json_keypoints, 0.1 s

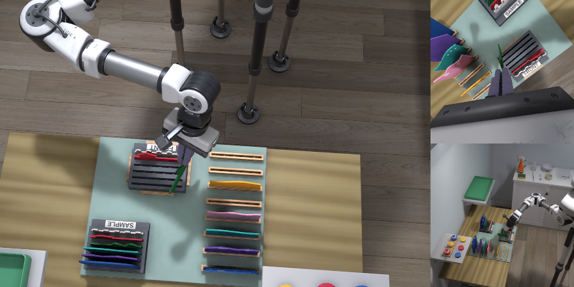R 625 248 153, 37 2 -93, 3 -100 -1, 3. Base. Camera 849 481 1234, -26 -17 -95, -55 84 0
{"arm": {"points": [581.4, 245.3, 264.6, 624.9, 259.1, 153.1, 625.6, 236.1, 152.9]}, "base": [0.0, 0.0, 0.000]}

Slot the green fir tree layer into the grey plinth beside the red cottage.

{"arm": {"points": [577.0, 247.3, 257.7, 630.1, 251.7, 149.7, 627.6, 231.7, 149.5]}, "base": [0.0, 0.1, 0.000]}
